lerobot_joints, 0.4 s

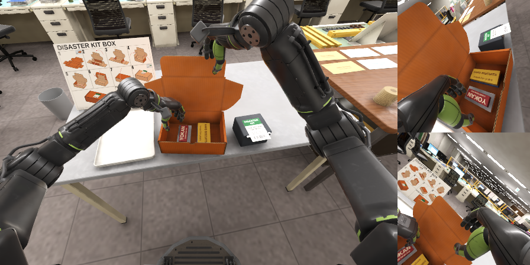R joints 71 18 -41 106 35 -94 37, 559 -38 1126, 32 11 -94, 89 30 33, 40, tips 16 19 124, 21 74 125, 4 74 125, -12 74 122, -28 77 109. L joints 56 34 -54 97 56 -70 10, 539 96 892, 0 0 -100, -76 65 0, 51, tips 15 -14 125, 21 -79 125, 4 -81 126, -13 -82 121, -27 -83 109. Torso joints 398. Base. Head 0 50. Camera 100 0 1363, 64 0 -77, 0 -100 0
{"right_j1.pos": 71.1, "right_j2.pos": 17.7, "right_j3.pos": -41.1, "right_j4.pos": 105.5, "right_j5.pos": 35.3, "right_j6.pos": -93.9, "right_j7.pos": 36.6, "right_grip.pos": 41, "right_thumb_x.pos": 15.5, "right_thumb_y.pos": 19.4, "right_thumb_z.pos": 124.3, "right_index_x.pos": 21.2, "right_index_y.pos": 74.3, "right_index_z.pos": 125.3, "right_middle_x.pos": 4.4, "right_middle_y.pos": 74.1, "right_middle_z.pos": 125.4, "right_ring_x.pos": -12.3, "right_ring_y.pos": 74.3, "right_ring_z.pos": 121.8, "right_little_x.pos": -27.5, "right_little_y.pos": 76.9, "right_little_z.pos": 109.4, "left_j1.pos": 55.9, "left_j2.pos": 33.7, "left_j3.pos": -54.4, "left_j4.pos": 97.1, "left_j5.pos": 56.4, "left_j6.pos": -69.8, "left_j7.pos": 10.2, "left_grip.pos": 53, "left_thumb_x.pos": 15.2, "left_thumb_y.pos": -13.9, "left_thumb_z.pos": 124.8, "left_index_x.pos": 21.1, "left_index_y.pos": -78.8, "left_index_z.pos": 125.5, "left_middle_x.pos": 4.1, "left_middle_y.pos": -80.6, "left_middle_z.pos": 125.6, "left_ring_x.pos": -12.9, "left_ring_y.pos": -81.9, "left_ring_z.pos": 121.5, "left_little_x.pos": -27.3, "left_little_y.pos": -82.6, "left_little_z.pos": 109.4, "t1.pos": 398.4, "forward.pos": 0.0, "left.pos": 0.0, "turn_left.pos": 0.0, "pan.pos": 0.0, "tilt.pos": 50.1}

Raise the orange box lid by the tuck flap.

{"right_j1.pos": 75.4, "right_j2.pos": 7.2, "right_j3.pos": -46.3, "right_j4.pos": 84.2, "right_j5.pos": 25.1, "right_j6.pos": -85.8, "right_j7.pos": 38.7, "right_grip.pos": 41, "right_thumb_x.pos": 16.1, "right_thumb_y.pos": 19.0, "right_thumb_z.pos": 124.0, "right_index_x.pos": 22.1, "right_index_y.pos": 74.4, "right_index_z.pos": 125.1, "right_middle_x.pos": 4.4, "right_middle_y.pos": 73.5, "right_middle_z.pos": 125.5, "right_ring_x.pos": -12.2, "right_ring_y.pos": 73.7, "right_ring_z.pos": 121.3, "right_little_x.pos": -27.5, "right_little_y.pos": 77.0, "right_little_z.pos": 109.4, "left_j1.pos": 57.6, "left_j2.pos": 36.2, "left_j3.pos": -52.8, "left_j4.pos": 89.1, "left_j5.pos": 78.5, "left_j6.pos": -70.6, "left_j7.pos": -25.5, "left_grip.pos": 39, "left_thumb_x.pos": 16.0, "left_thumb_y.pos": -25.3, "left_thumb_z.pos": 122.8, "left_index_x.pos": 21.1, "left_index_y.pos": -71.5, "left_index_z.pos": 124.5, "left_middle_x.pos": 4.1, "left_middle_y.pos": -75.5, "left_middle_z.pos": 124.6, "left_ring_x.pos": -12.9, "left_ring_y.pos": -77.8, "left_ring_z.pos": 121.5, "left_little_x.pos": -27.3, "left_little_y.pos": -79.6, "left_little_z.pos": 109.4, "t1.pos": 398.3, "forward.pos": -0.1, "left.pos": 0.0, "turn_left.pos": 0.0, "pan.pos": 0.1, "tilt.pos": 50.0}
